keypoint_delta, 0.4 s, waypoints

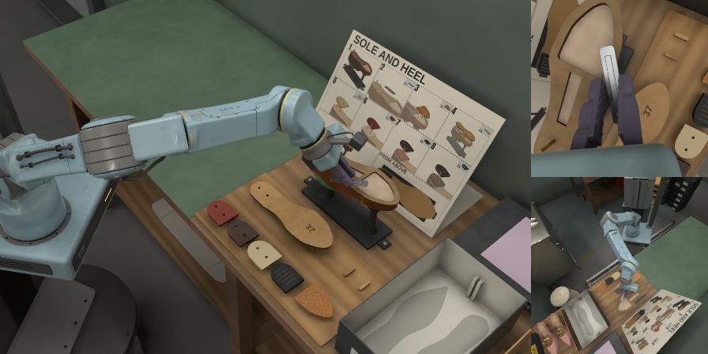R 167 893 835, 62 76 -19, -28 -2 -96, 14. Base. Camera 1073, 0 73 68, 100 0 0

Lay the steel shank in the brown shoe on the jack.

R513502562486495439470496457 B500500500
